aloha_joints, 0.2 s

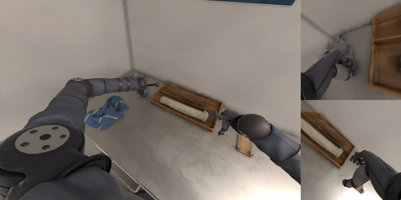R joints 61 32 -70 112 30 -82 63, 550 -63 1004, 9 2 -100, 98 15 9, 68, tips 16 5 124, 21 89 125, 4 89 125, -13 89 121, -27 88 110. L joints 62 56 -83 76 39 -56 77, 620 446 876, 1 0 -100, -80 -60 -1, 2, tips 15 -36 125, 21 -52 126, 4 -54 125, -13 -54 122, -28 -56 109. Torso joints 769. Base. Head 34 46. Camera 115 45 1483, 58 40 -71, 57 -83 0
[1.076, 0.970, -1.442, 1.335, 0.686, -0.977, 1.346, 0.02, 0.015, -0.036, 0.125, 0.021, -0.052, 0.126, 0.004, -0.054, 0.125, -0.013, -0.054, 0.122, -0.028, -0.056, 0.109, 1.061, 0.557, -1.230, 1.946, 0.530, -1.428, 1.103, 0.71, 0.016, 0.005, 0.124, 0.021, 0.089, 0.125, 0.004, 0.089, 0.125, -0.013, 0.089, 0.121, -0.027, 0.088, 0.110, 0.769, 0.000, 0.000, 0.000, 0.601, 0.798]

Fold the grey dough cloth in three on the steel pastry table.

[1.072, 0.959, -1.444, 1.309, 0.693, -0.964, 1.334, 0.00, 0.015, -0.043, 0.124, 0.021, -0.047, 0.124, 0.004, -0.049, 0.125, -0.013, -0.048, 0.122, -0.028, -0.051, 0.109, 1.062, 0.552, -1.231, 1.939, 0.531, -1.427, 1.101, 0.71, 0.016, 0.006, 0.124, 0.021, 0.089, 0.125, 0.004, 0.089, 0.126, -0.013, 0.089, 0.122, -0.028, 0.091, 0.109, 0.769, 0.000, 0.000, 0.000, 0.599, 0.798]
